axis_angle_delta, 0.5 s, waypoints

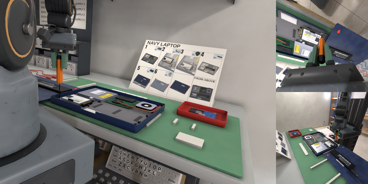R 328 271 150, 0 0 -100, -72 69 0, 18. Base. Camera -6 -317 257, 78 57 -27, 62 -78 12

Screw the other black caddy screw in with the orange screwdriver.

position: 0.1 -0.4 -0.4; rotation: 0.00 0.00 -1.00 69.8; gripper: 0.8
base: 0.0 0.0 0.0
